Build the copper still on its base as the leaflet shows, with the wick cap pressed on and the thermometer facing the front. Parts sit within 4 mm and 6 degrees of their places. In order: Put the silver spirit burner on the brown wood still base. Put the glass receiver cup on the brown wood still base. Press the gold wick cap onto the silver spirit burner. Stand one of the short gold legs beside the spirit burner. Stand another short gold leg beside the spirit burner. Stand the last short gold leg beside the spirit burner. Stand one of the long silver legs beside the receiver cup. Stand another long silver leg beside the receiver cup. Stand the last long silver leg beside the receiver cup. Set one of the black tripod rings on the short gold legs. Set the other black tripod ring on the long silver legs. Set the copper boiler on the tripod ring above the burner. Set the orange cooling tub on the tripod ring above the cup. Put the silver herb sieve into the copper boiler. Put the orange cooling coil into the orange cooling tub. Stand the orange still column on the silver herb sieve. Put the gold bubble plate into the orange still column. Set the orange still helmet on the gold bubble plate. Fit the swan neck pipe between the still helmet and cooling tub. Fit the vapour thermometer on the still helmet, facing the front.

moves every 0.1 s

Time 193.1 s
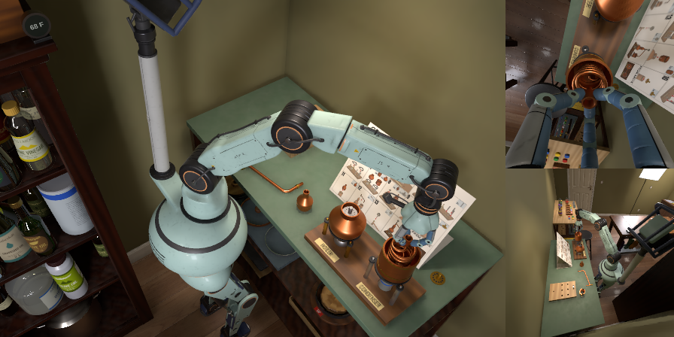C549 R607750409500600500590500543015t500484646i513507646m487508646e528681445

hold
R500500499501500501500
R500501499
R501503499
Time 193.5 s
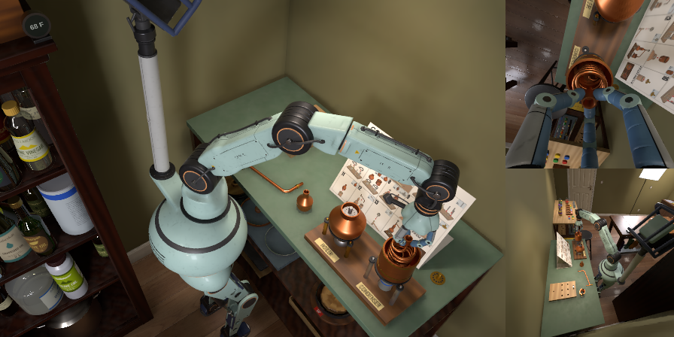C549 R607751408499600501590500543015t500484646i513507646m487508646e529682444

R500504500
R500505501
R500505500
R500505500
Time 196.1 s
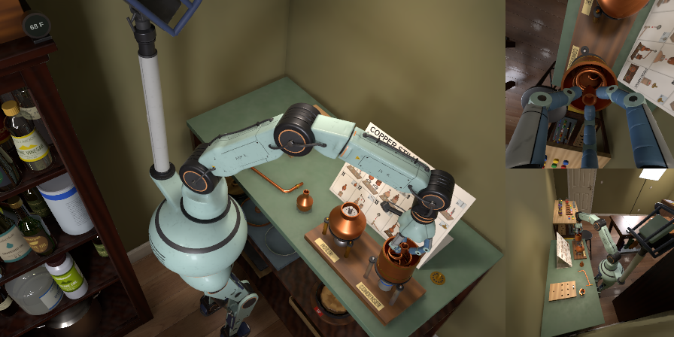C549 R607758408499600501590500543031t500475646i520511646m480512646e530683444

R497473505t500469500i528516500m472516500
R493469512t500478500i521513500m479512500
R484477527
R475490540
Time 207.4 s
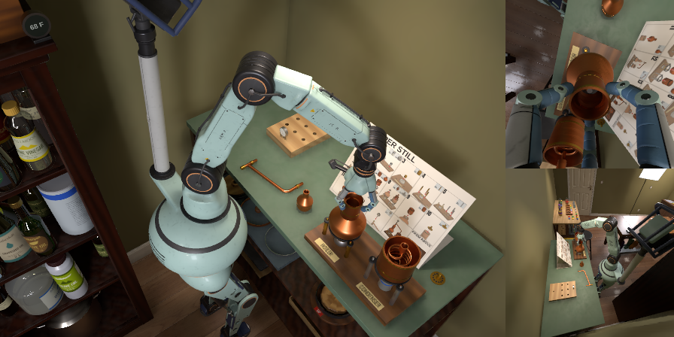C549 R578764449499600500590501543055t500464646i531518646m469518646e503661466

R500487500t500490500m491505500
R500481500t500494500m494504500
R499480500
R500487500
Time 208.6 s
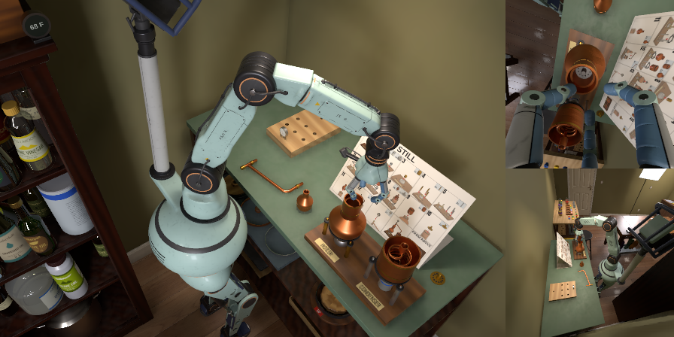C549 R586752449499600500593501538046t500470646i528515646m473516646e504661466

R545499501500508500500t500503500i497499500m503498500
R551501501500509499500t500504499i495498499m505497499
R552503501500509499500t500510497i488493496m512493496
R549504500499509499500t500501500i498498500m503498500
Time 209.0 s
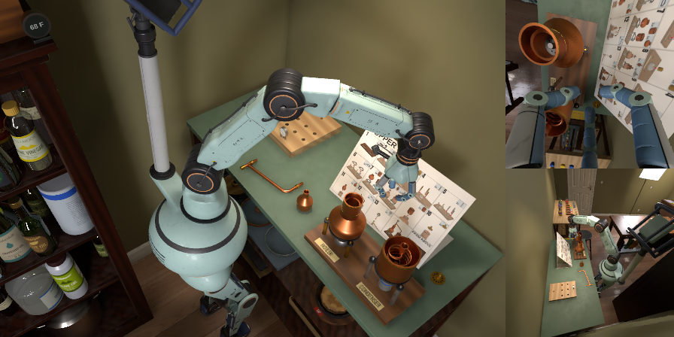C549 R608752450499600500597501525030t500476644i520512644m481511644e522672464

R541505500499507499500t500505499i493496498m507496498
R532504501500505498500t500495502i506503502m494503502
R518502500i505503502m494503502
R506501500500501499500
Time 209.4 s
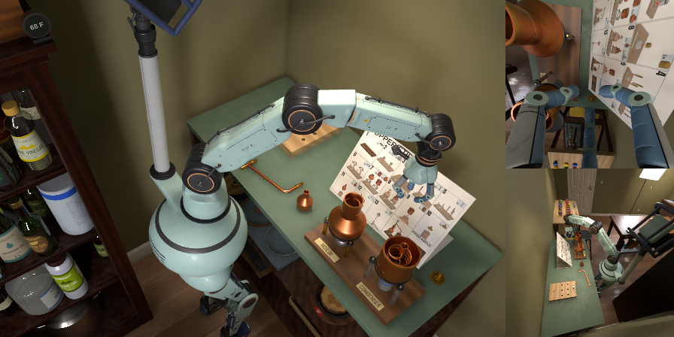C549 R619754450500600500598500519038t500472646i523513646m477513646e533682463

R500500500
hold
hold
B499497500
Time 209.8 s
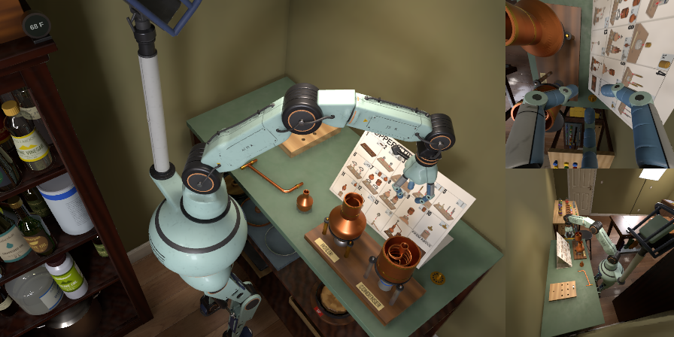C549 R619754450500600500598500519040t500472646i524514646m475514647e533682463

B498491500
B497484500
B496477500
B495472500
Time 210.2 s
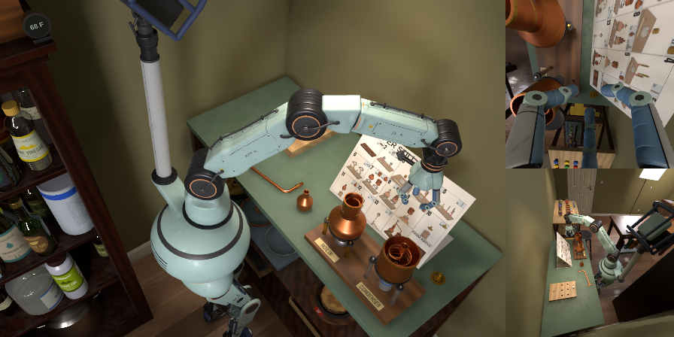C549 R622754443500600500598500519040t500472646i524514646m475514647e536682457

B494469500
B493467500
B493466500
B494467500
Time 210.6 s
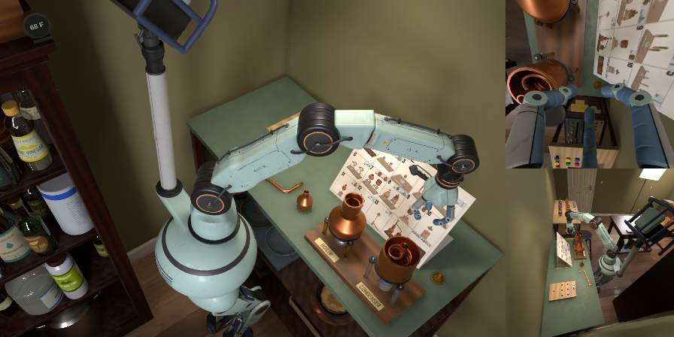C549 R627754431500600500598500519040t500472646i524514646m475514647e542682444

B494468500
B494471500
B495475500
B496480500
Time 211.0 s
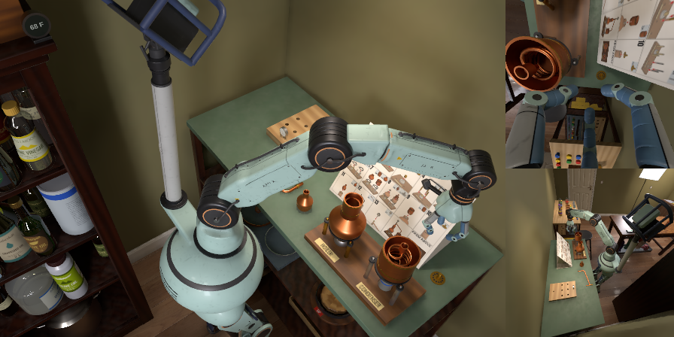C549 R633754419500600500598500519040t500472646i524514646m475514647e547682432

B497486500
B499493500
hold
hold
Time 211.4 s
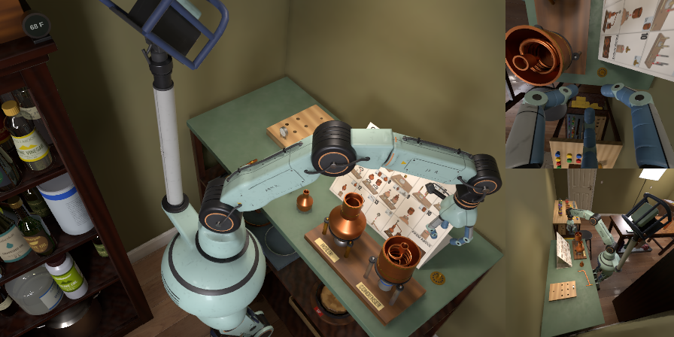C549 R635754416500600500598500519040t500472646i524514646m475514647e549682428

hold
hold
hold
R508508500
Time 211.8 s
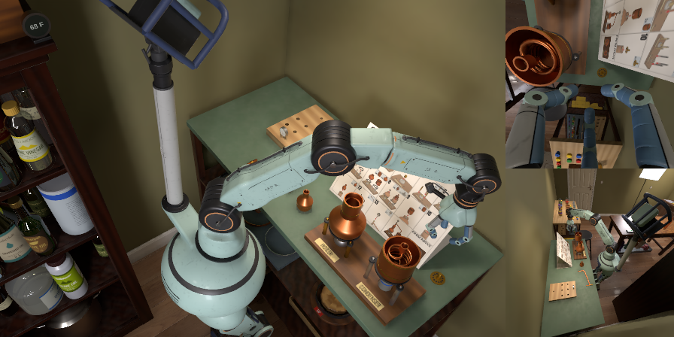C549 R635754416500600500598500519040t500472646i524514646m475514647e549682428

R516516501500501500500
R522526501500502500500
R524533500
R523540500500502499500
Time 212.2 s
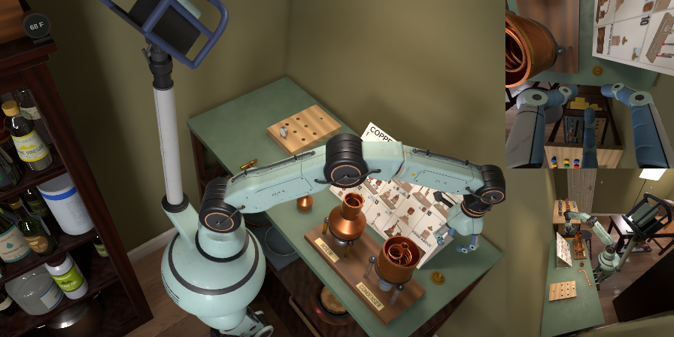C549 R644766416500600500599500517040t500472646i524514646m475514647e557693427

R520544500500503499500
R516547501499503499500
R513548501499502499500
R510547500500502499500
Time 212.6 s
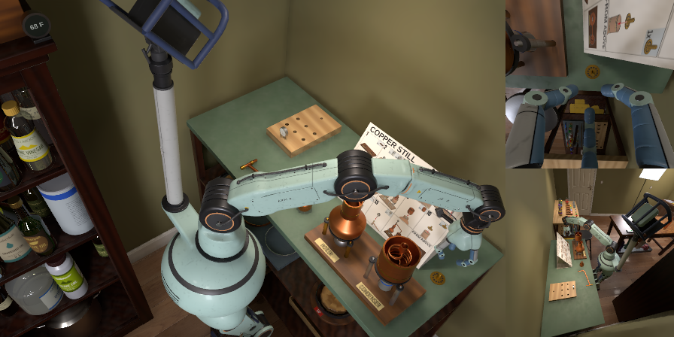C549 R651787416500600499599500513040t500472646i525514646m475514647e565706427

R507547500500503499500
R504543500
R502537500500502500500
R502528500
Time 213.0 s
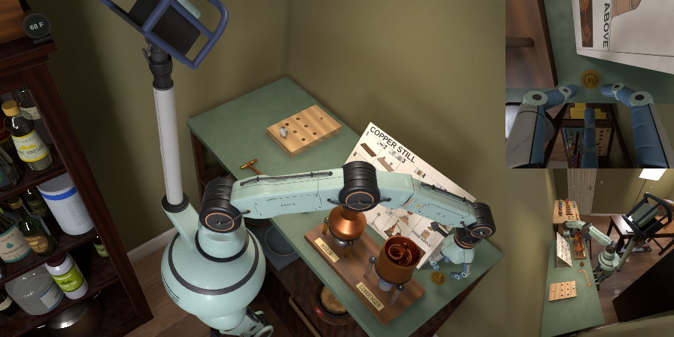C549 R652803416500600500600500510040t500472646i525514646m475514647e569716427

R501522500500501499500
R500512500
hold
hold
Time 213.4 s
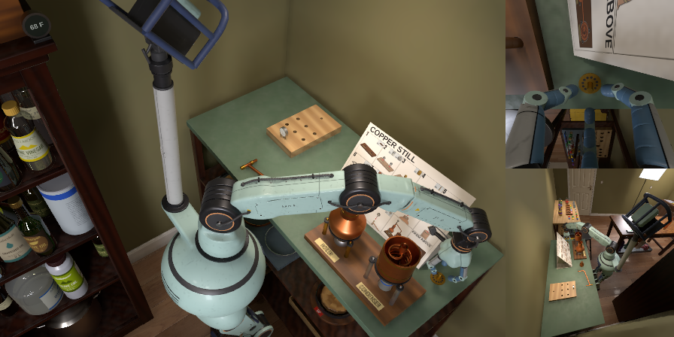C549 R653809417501600500600499509040t500472646i525514646m475514647e570719427

R500508500t500504500i496498500m504498500
R500516500
R500517500t500504500i496498500m505497500
R500514500t500504500i496498500m505497500
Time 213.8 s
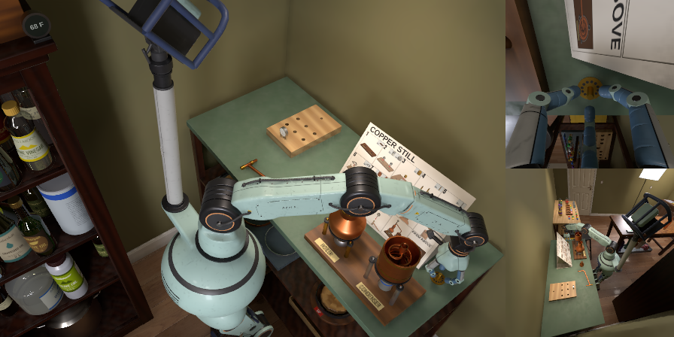C549 R653815417501600500600499509032t500476646i521512646m480512647e571721427

R500508500t500504500i496498500m505497500
Rt500504500i496497500m505497500
Rt500504500i496497500m505497500
Rt500504500i496497500m505497500
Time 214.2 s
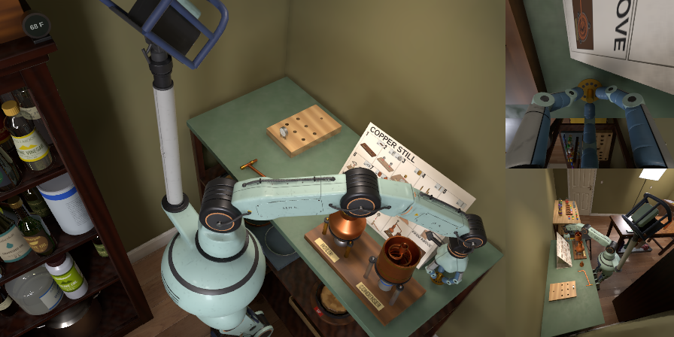C549 R653816417501600500600499509020t500481646i516509647m485508647e571722427

Rt500504501i496498500m505497500
Rt500504501i495498500m505497500
Rt500505500i495498500m505497500
Rt500506500i495497500m505497500
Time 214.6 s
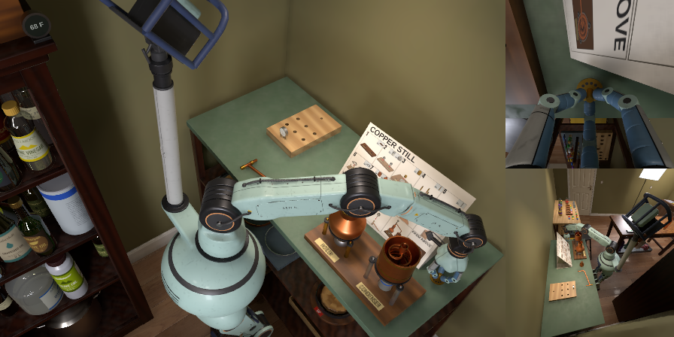C549 R653816417501600500600499509010t500486647i512507647m490506648e571722427

Rt500506500i499500500m501500500
Rt500503498i495497497m505497497
Rt500507495i489493493m512493492
Rt500511493i483489489m518489488
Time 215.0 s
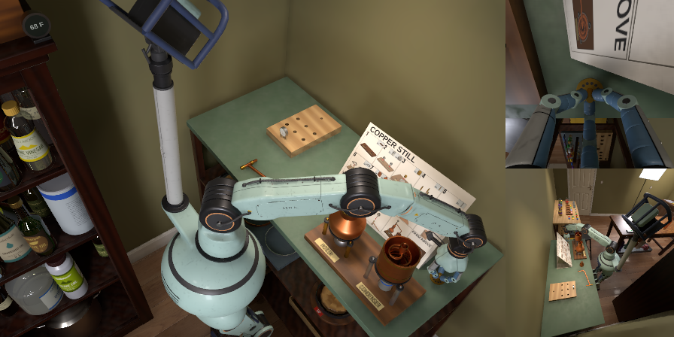C549 R653816417501600500600499509007t500488646i511506647m491505647e571722427

Rt500513493i483490489
Rm517491489
R500498500i484491490
R500492500
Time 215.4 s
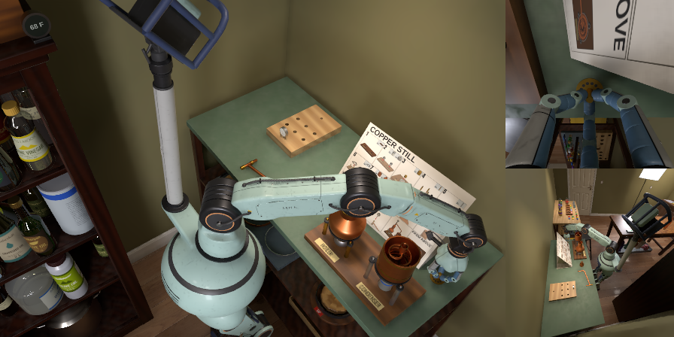C549 R653815417501600500600499509006t500488646i510506646m492504647e571722427

R500484500
R500475500
R500467500
R499459500
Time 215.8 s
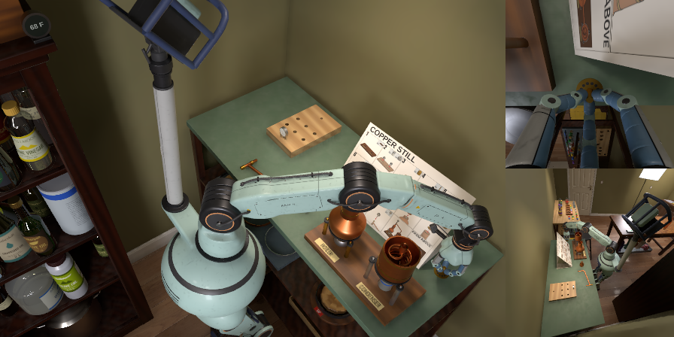C549 R653803417501600500600499509006t500488646i510506646m492504647e569717427

R499452501
R496448502
R492449504
R487451506
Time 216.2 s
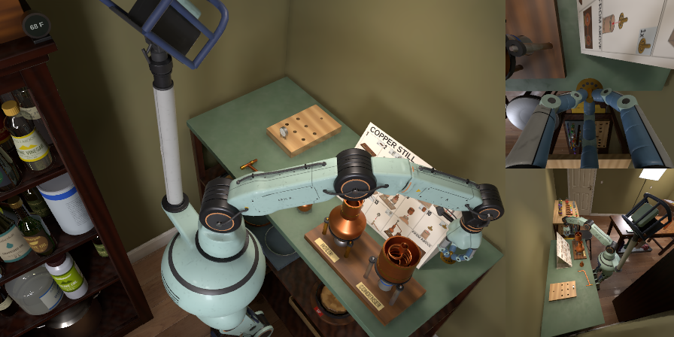C549 R650781418502600500600499509006t500488646i510506646m492504647e565705428

R481452508
R475456511
R470460513
R466466516
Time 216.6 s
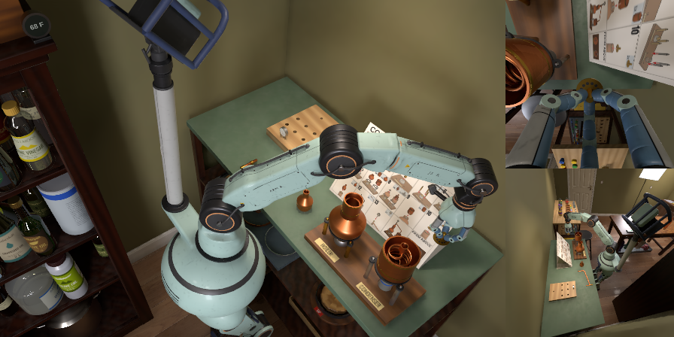C549 R639763423502600499600498509006t500488646i510506646m492504647e554688431

R461470518
R457476519
R455481520i485490490m517492489
R455486521
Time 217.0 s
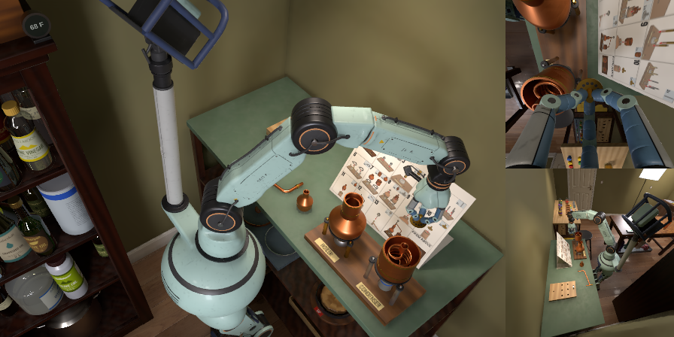C549 R620753431502600499600498509006t500488646i510506646m492504646e537671435

R454488521
R453490521
R452492522
R453493521
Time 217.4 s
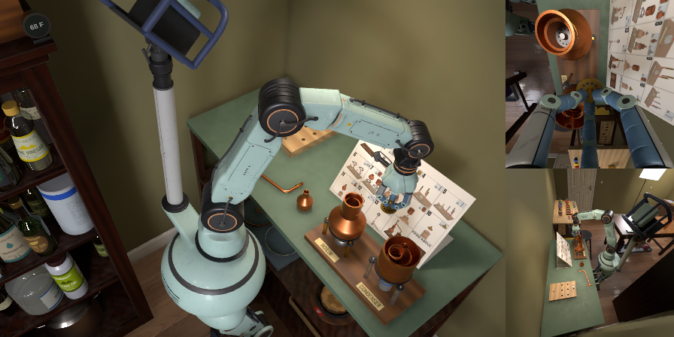C549 R599749440502600499600498509006t500488646i510506646m492504646e518661438

R454495521
R457497519
R463500517
R473506513
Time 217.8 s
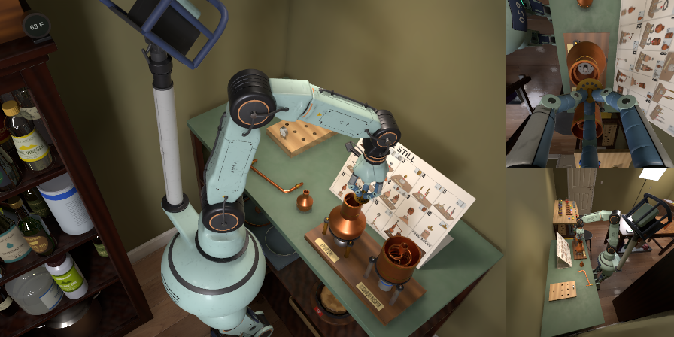C549 R583748447502600499600498509006t500488646i510506646m492504646e501655439

R483509508
R492507504
hold
hold
hold
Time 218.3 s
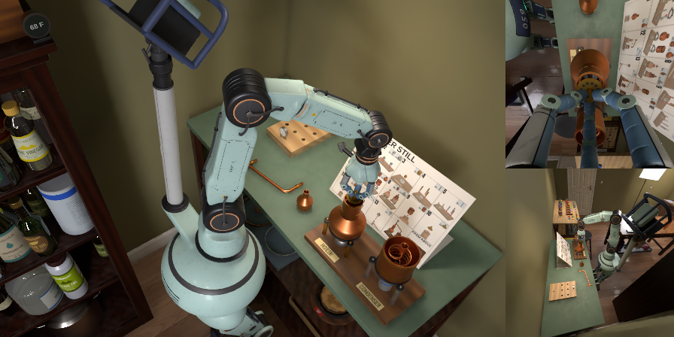C549 R579751449501600500600499509006t500488646i510506646m492504646e498655440

R500500500500500501500
R501501501500500502500
R501503501m517493490
R501504501
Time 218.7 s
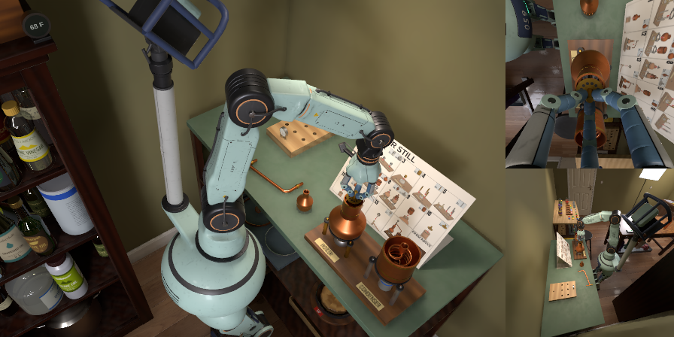C549 R579751449499600500600501509006t500488646i510506646m492504646e499655440

R500505500
R500505500
R500505500
R500505500
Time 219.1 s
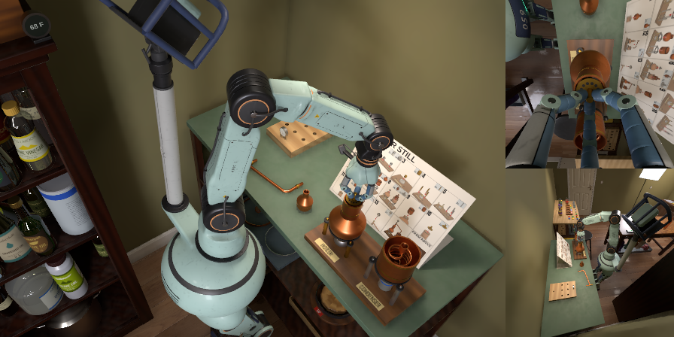C549 R579754449499600500600501509006t500488646i510506646m492505646e500655440

R500505500
R500505500
R500505500
R500504500
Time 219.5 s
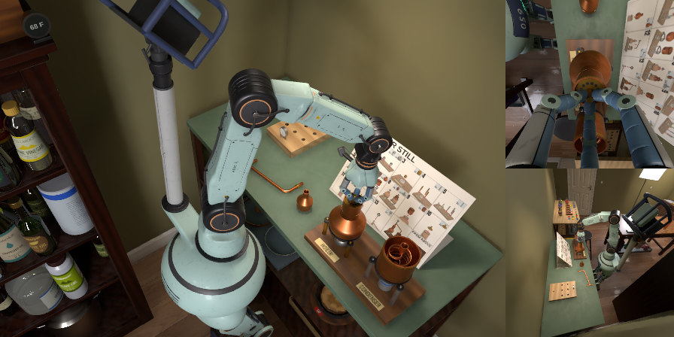C549 R579756449499600500600501509006t500488646i510506646m492505646e501655440

R500504500
R500505500
R500505500
R500505500
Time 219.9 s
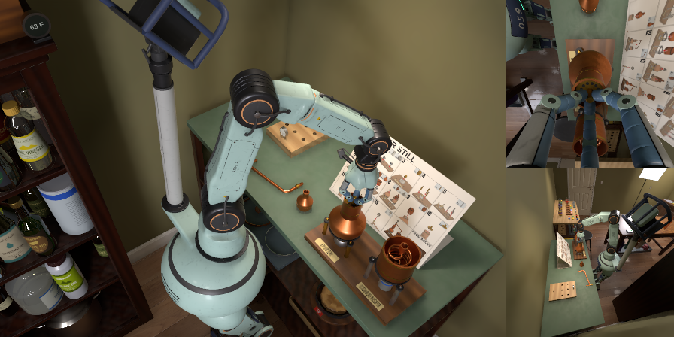C549 R579758449500600500600501509006t500488646i510506646m492505646e502656440

R500504500
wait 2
Rt500510495i488493493m512494493
R500499500t500503499i496497498m504498498
Rt500499500i501500500m499501500
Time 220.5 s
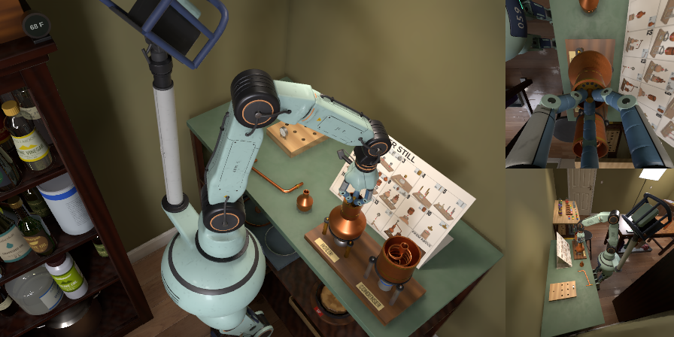C549 R579759449499600500600501509007t500488646i511506646m491505647e503656440

R500497500t500497500i503501500m498502500
R500488500t500496500i503502500m497502500
R499480500
R499485500t500499500i501501500m496502500
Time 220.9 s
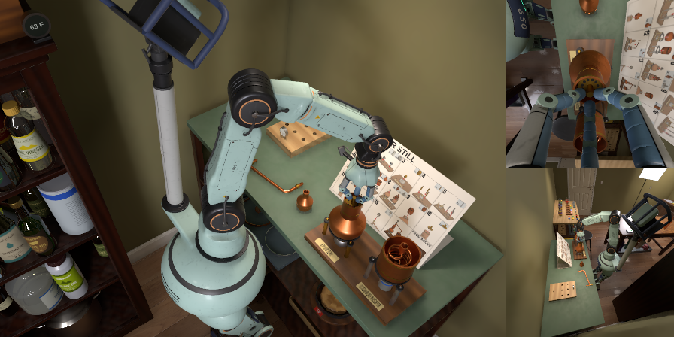C549 R579755449500600500600500509013t500484647i513508647m489506647e500655440

hold
hold
Ri501500500
R500499500t500495500i505503500m495503500
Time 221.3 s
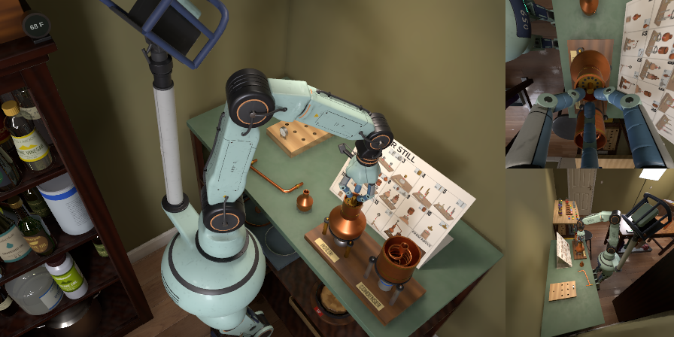C549 R579752449500600500600500509016t500484647i514508647m486508647e500655440

R497494504t500483500i515509500m485509500
R493490509t500473500i524514500m475514500
R487491518t500470500i526515500m473515500
R481495526
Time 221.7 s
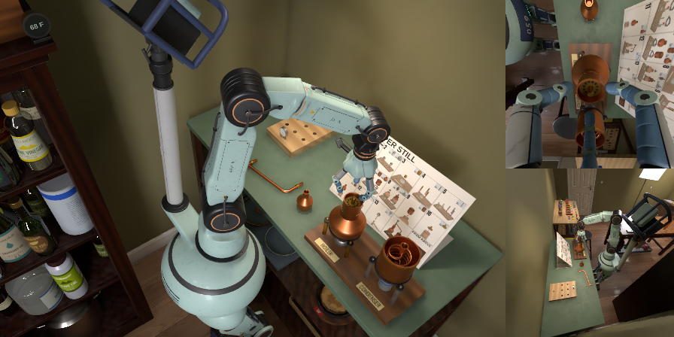C549 R576749453500600500600500509067t500458647i535520647m464520647e496654440

R476500534
R472503539
R470508540i502501500
R471514539501500500500
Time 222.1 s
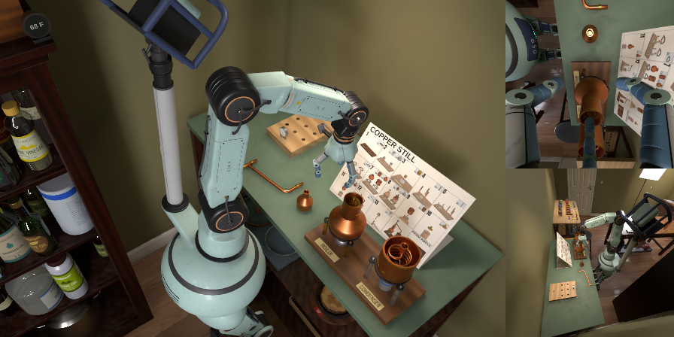C549 R564751470500600499600500509088t500448647i545526647m455526647e490653440

R474523536
R477531533501500500500
R482539526
R486544520501500500500
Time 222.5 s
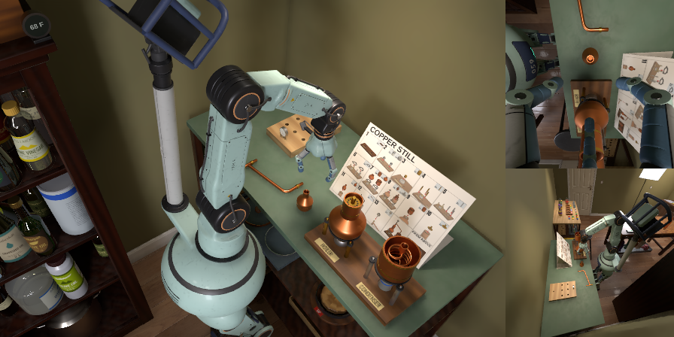C549 R555761482500600499600500509088t500448647i545526647m455526647e493654442

R490548515
R493548510
R496545506
R498540503
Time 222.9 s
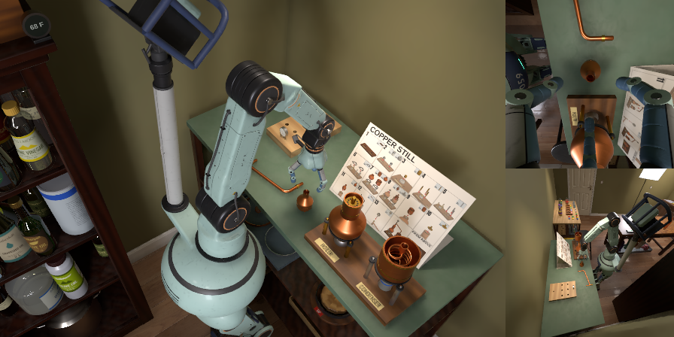C549 R550782488500600500600500509088t500448647i545526647m454526647e504657452

R499532501
R499524500
R499512500500500499500
hold
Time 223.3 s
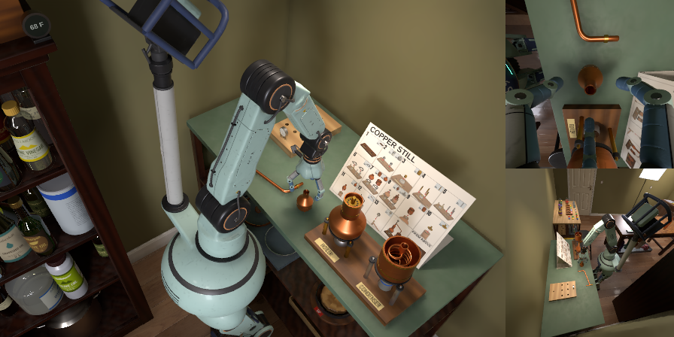C549 R550794489500600500600500509088t500448647i545526647m454526647e510661457

R500500500
hold
R500503500t500505500i496498500m504498500
R500515500
